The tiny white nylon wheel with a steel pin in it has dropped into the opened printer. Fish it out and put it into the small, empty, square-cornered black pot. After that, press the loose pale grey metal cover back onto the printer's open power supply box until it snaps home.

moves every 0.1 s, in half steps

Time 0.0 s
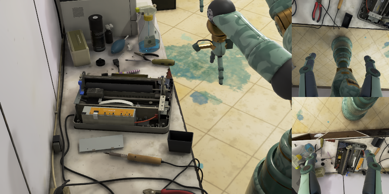C539 R538654557500600500510500401083t500451596i500549597e587633591 L542661473500600500490500599083t500550596i500451597e572629418

R503498499 L503498499
R503502499e494508499 L503504499e494512499
R501512498e484528501 L501514498e487532499
R502526496e479550503 L501526498e481552498
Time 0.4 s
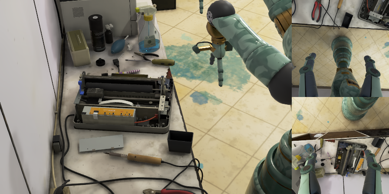C539 R538655557500600500510500401083t500450596i500549597e585635592 L542663473500600500490500599083t500550596i500451597e571632418

R501538498e479562503 L501538498e479564497
R503548499e479568503 L503548499e479572497
R503554499e480570504 L503554497500500500500e479574497
R503548499e486558502 L503548497e481566498
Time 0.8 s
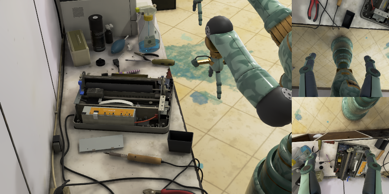C539 R538666557500600500510500401083t500450596i500549597e582650593 L541673473500600500490500599083t500550596i500451597e566647417

R503540499e491544500 L501540498e485556500
R503534497500500500500e494536499 L503536499e487550500
R503534497e495534497 L503534499e487548500
R501536498e495536497 L503536499e487550500
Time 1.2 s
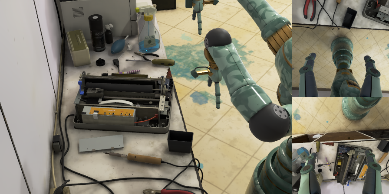C539 R538675557500600500510500401083t500450596i500549597e581659594 L541683473500600500490500599083t500550596i500451597e564658417

R501538498e494540499 L503538499e487554500
R503540499e494540499 L503542499e485556500
R505538498e496538500 L503538499e487554500
R503534497e496538500 L503536497e487552500
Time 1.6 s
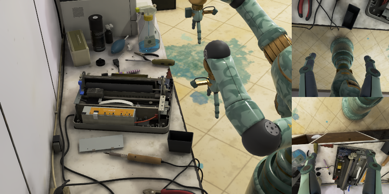C539 R538684557501600500510500401083t500450596i500549597e581668594 L541692473500600500490500599083t500550596i500451597e561669417

R503534499e494538499 L503536497e486552502
R503534499e496536500 L503534499e483554503
R504530500e496532498 L503528499e485550504
R505518498e495526496 L505518498e486542507
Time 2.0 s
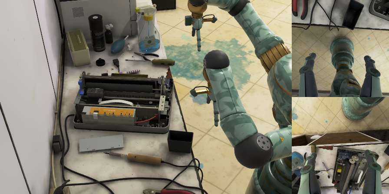C539 R538691557501600500510500401083t500450596i500549597e580676594 L541699473500600500490500599083t500550596i500451597e558680418

R505504498 Le492524503
L503498499
hold
hold
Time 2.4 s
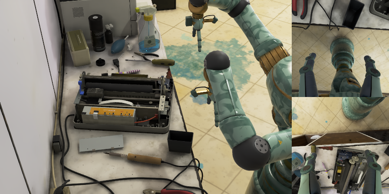C539 R538691557500600500510500401083t500450596i500549597e580678594 L542699473500600500490500599083t500550596i500451597e557683418

hold
hold
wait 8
R484504486500494500500t500505500i500492500 L504496473497500501500e517492477
R462510473500486500500t500512496i500488496 L505494447497500503500e537478458
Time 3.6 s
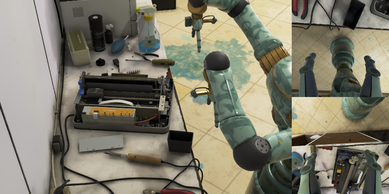C539 R537692557501600500512500401083t500452597i500547597e579677593 L542699471500600499490501599083t500550596i500451597e558682416

R438516458501466503500t500512495i500489494 L508492426496498505500e555472444
R421520448501444503500t500510492i500488489 L512492417495498502500e566474438
R411526441500432500500t500512490i500490490 L517492411e572482439
R407528439500428500500t500512493i500490493 L524494410e577488443
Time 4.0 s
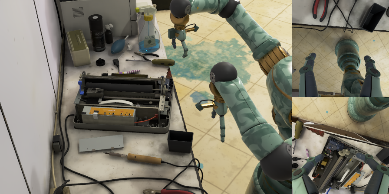C539 R520696546500600500547500412051t500468589i500530588e567672584 L543697454498600496489504599083t500550596i500451597e572677403

R407530439499426502500t500509496i500490497 L531498415502500501500e578500446
R407534439499426502500t500509499i500491499 L534500426504500500500e571506456
R409538440499426502500t500510498i500495499 L532502440505502498500e558514465
R412544444499426502500t500504500i500497500 L528502454505502498500
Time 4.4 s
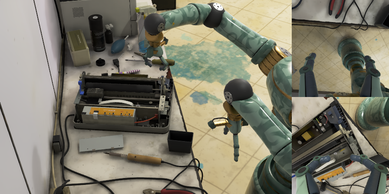C539 R499704533500600500586500449029t500481584i500520585e552673567 L550697438499600499489501599083t500550596i500451597e588678393

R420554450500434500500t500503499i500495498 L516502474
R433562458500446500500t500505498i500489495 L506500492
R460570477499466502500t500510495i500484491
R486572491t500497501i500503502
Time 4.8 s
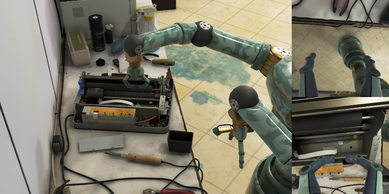C539 R485717524500600500599499486012t500487582i500510580e542681552 L551698434499600500490500599083t500550596i500451597e591680391

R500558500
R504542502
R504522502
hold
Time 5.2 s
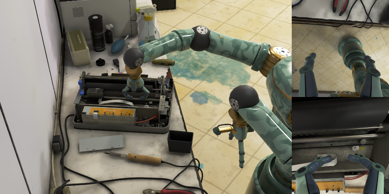C539 R484727524500600499599500487025t500481584i500517585e541685554 L551698434499600500490500599083t500550596i500451597e591680391

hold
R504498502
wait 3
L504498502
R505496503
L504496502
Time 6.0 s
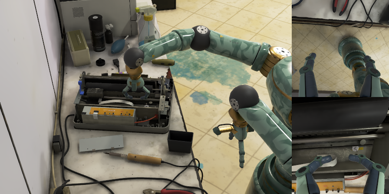C539 R485727524500600499599500487026t500481584i500518585e541685554 L552698434499600500490500599083t500550596i500451597e591680391

hold
hold
hold
R519500498501498498500
R536504494501498494500
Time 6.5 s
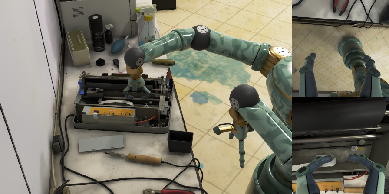C539 R486727524501600500599499487026t500481584i500518585e541685555 L552698434499600500490500599083t500550596i500451597e591679391

R539510492499500493500
R534518494499500493500
R521526497
R509528500
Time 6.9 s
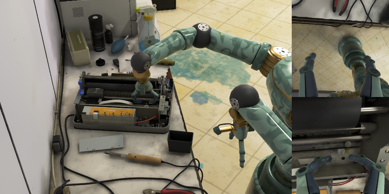C539 R492730523505600499599495488026t500481584i500518585e543686559 L552697434499600500490500599083t500550596i500451597e591679391

R503524499
R502518501
hold
R504502502
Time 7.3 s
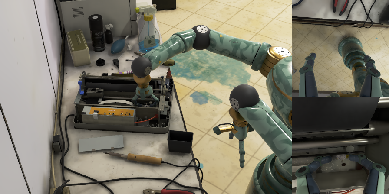C539 R492735523505600499599495488026t500481584i500518585e542688559 L552697434499600500490500599083t500550596i500451597e591679391

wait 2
R502500501t500500501
hold
Rt500505501i500495500
hold
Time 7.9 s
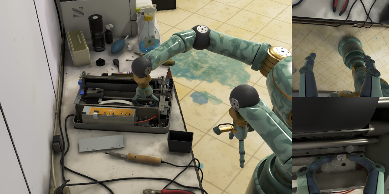C539 R492735523505600499599495488022t500484584i500516585e542688560 L552698434499600500490500599083t500550596i500451597e591679391

R502502501i500495500
Rt500502501i500495500
Ri500495500
Rt500502501i500495500
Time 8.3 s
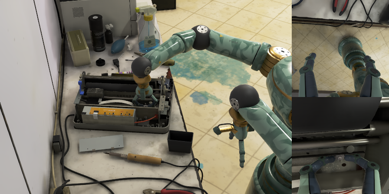C539 R492735523505600499599495488013t500487584i500510585e542688559 L552697434499600500490500599083t500550596i500451597e591679391

Rt500503501i500495500
Rt500499501i500499500
Rt500501499i500496497
Rt500502498i500494496
hold
Rt500504499i500494497
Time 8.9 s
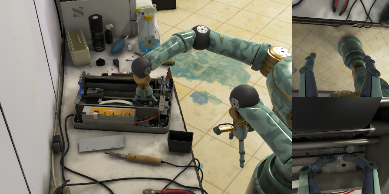C539 R492735523505600499599495488011t500487583i500509584e542688559 L552698434499600500490500599083t500550596i500451597e591679391

R504490502
R504480502
R502462501
R503448499
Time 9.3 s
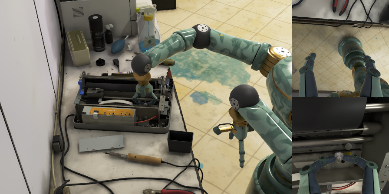C539 R492731523505600499599495488010t500487584i500509584e543686559 L552697434499600500490500599083t500550596i500451597e591679391

R506434496
R509428491
R523438469
R539452443501502503500
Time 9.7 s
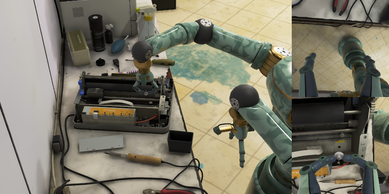C539 R495717519505600499599495488010t500487584i500509584e544680557 L552697434499600500490500599083t500550596i500451597e591679391

R548468430e503472475
R551480424501502503500
R552490421501504503500
R552496421
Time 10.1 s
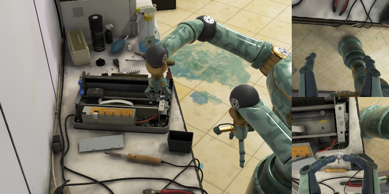C539 R505713503503600501599497486010t500487584i500509584e544675552 L552697434499600500490500599083t500550596i500451597e591679391

R553502423498502504500
R553508423498502504500
R550518426499502502500
R545526432499502502500
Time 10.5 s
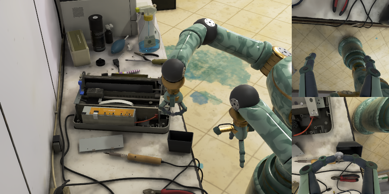C539 R515715486501600500599499484010t500487584i500509584e543673543 L552697434499600500490500599083t500550596i500451597e591679391

R532530455
R519528478
R507518494
hold
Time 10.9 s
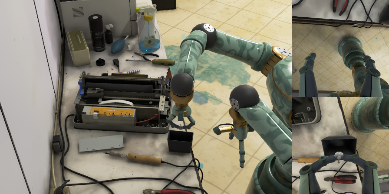C539 R520720479500600500599500483010t500487584i500509584e542675538 L552698434499600500490500599083t500550596i500451597e591679391

R501500503
hold
Ri500495498
hold
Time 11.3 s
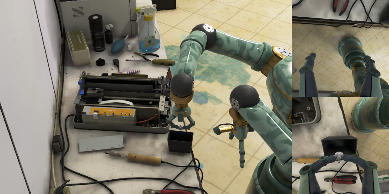C539 R519721479500600500599500484010t500488584i500509585e542675539 L552698434499600500490500599083t500550596i500451597e591679391

hold
Rt500505498i500493498
hold
hold
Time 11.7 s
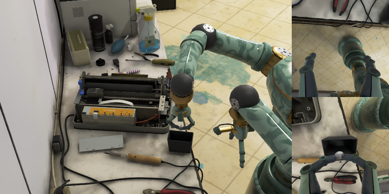C539 R519721479500600500599500483010t500488584i500509586e542675539 L552698434499600500490500599083t500550596i500451597e591679391

hold
R501514503502502501500i500492495
R500530500502504501500
R500536500500504500500
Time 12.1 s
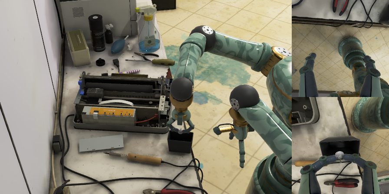C539 R519725479500600501598500482010t500488584i500509586e541676538 L552698434499600500490500599083t500550596i500451597e591679391

R501536503
R501530503
R502522501
hold
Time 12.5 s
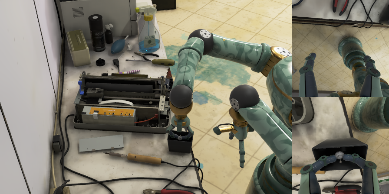C539 R519731479500600501598500481010t500488584i500509586e540679538 L552698434499600500490500599083t500550596i500451597e591679391

hold
R503498503
Re501498498
hold
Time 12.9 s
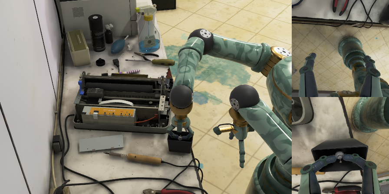C539 R519731479500600501598500481010t500488584i500509586e540679538 L552698434499600500490500599083t500550596i500451597e591679391

hold
Rt500503498i500494496
Rt500501500i500498499
Rt500499500i500501500
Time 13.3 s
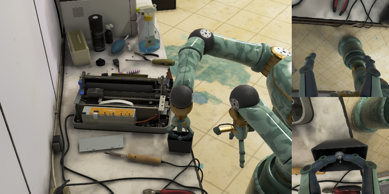C539 R519731479500600501598500481010t500488585i500509586e540679538 L552698434499600500490500599083t500550596i500451597e591679391

Rt500497500i500504500
Rt500494500i500506500
Rt500497500i500506499
hold
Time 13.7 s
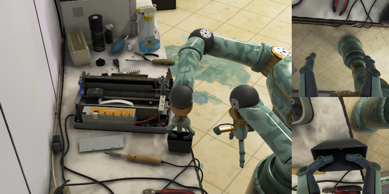C539 R519731479500600501598500481019t500484584i500514586e540679538 L552698434499600500490500599083t500550596i500451597e591679391

Rt500501500i500502499
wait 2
R502498501i500502500
R502492501
R501482503
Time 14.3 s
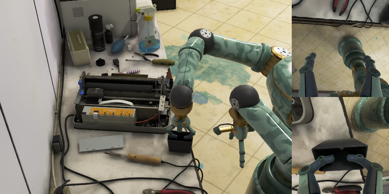C539 R519731479500600501598500481020t500485584i500516585e540679538 L552698434499600500490500599083t500550596i500451597e591679391

R501470503i500500501
R501462503i500499500
R502462501
R504466502
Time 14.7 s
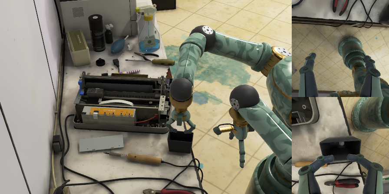C539 R519724479500600501598500481020t500485584i500516585e541676538 L552697434499600500490500599083t500550596i500451597e591679391

R504478502
hold
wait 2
Rt500499501i500501501
Rt500492508i500508508
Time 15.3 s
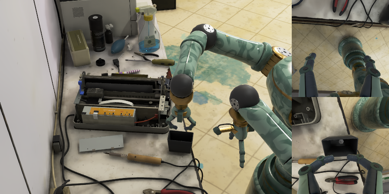C539 R519721479500600501598500481021t500484585i500516586e542674538 L552698434499600500490500599083t500550596i500451597e591679391

Rt500479513i500520513
Rt500472510i500529510
Rt500478504i500525504
Rt500485499i500515499
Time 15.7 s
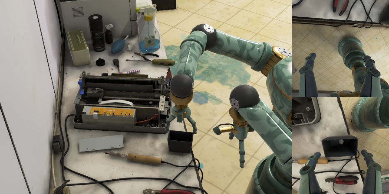C539 R519721479500600501598500481079t500456597i500546598e542675538 L552698434499600500490500599083t500550596i500451597e591679391

Ri500506499
hold
hold
R488480503502494501500t500508500i500488500
R471464504506486501500t500513500
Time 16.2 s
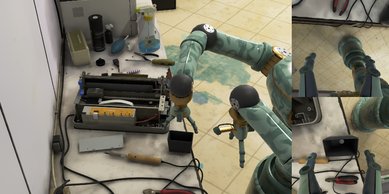C539 R518720479500600501599500483083t500452596i500546597e542674537 L552698434499600500490500599083t500550596i500451597e591679391

R451466506516464499500i500490499
R433474506526442501500t500508501i500490501
R425482505529432505500t500499500i500499500
R426486508530430507500t500499500
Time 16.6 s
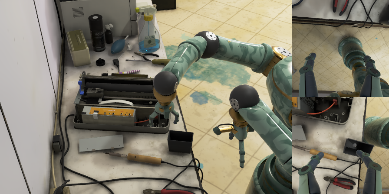C539 R506714480497599514599501513059t500464597i500534597e542675525 L552698434499600500490500599083t500550596i500451597e591679391

R426492508530430512500t500500499
R425496509528430515500t500510500i500482498
R427498510524430520500t500501500i500500499
R427500510522428523500
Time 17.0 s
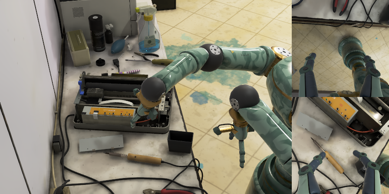C539 R487713482474592529575501566048t500468597i500527597e543679515 L552698434499600500490500599083t500550596i500451597e591679391

R427506510520428524500i500509500
R427510510517430525500i500505500
R428512513513430530500
R431518512508430530500
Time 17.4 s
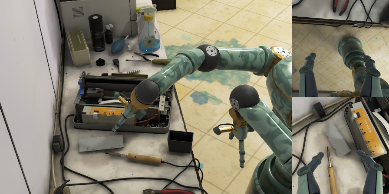C539 R472714483447582521538500593061t500464597i500535597e541681519 L552698434499600500490500599083t500550596i500451597e591679391

R432528513504434529500
R438536511502442525500
R459538507499464517500
R483534503498484508500
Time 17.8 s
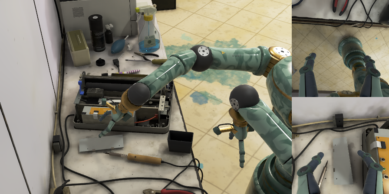C539 R457722485428569494492500600061t500464597i500536597e538688527 L552698434499600500490500599083t500550596i500451597e591679391

R497520503
hold
hold
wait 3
R505498503
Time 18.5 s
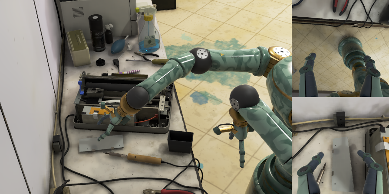C539 R456725485427568492490500599061t500464597i500536597e538690527 L552698434499600500490500599083t500550596i500451597e591679391

hold
hold
hold
R505514503
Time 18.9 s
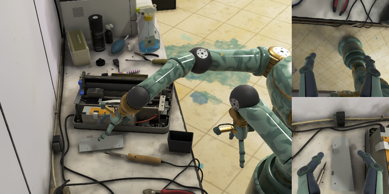C539 R456725485427568492490500599061t500464597i500536597e538690527 L552698434499600500490500599083t500550596i500451597e591679391

R505532504
R505540504
R505542504
R505540504
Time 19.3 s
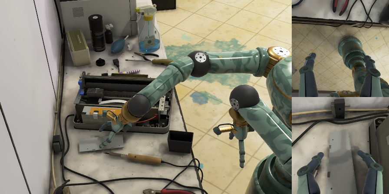C539 R456734485427568492490500599061t500464597i500536597e537693528 L552698434499600500490500599083t500550596i500451597e591679391

R505536504
R504528502
R504518502
R504508502
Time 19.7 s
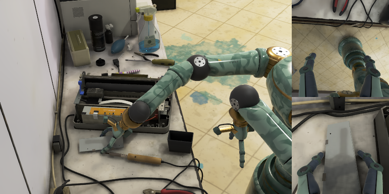C539 R456739485427568492490500599061t500464597i500536597e537697527 L552697434499600500490500599083t500550596i500451597e591679391

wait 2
Rt500505500i500495500
R503498503
Ri500494500
Ri500494500
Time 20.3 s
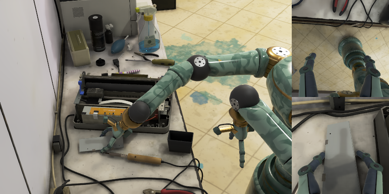C539 R456740485427568492490500599055t500467597i500533596e537697527 L552698434499600500490500599083t500550596i500451597e591679391

R505496503i500494500
Rt500502500
Rt500497500i500494501
Rt500501500i500495500
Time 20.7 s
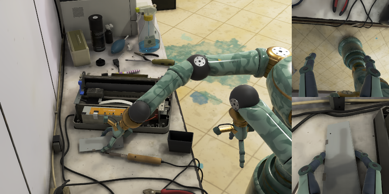C539 R457739485427568492490500599051t500468597i500529597e537697528 L552698434499600500490500599083t500550596i500451597e591679391

Rt500506500i500491500
Ri500492499
Rt500508500i500491499
Ri500490499
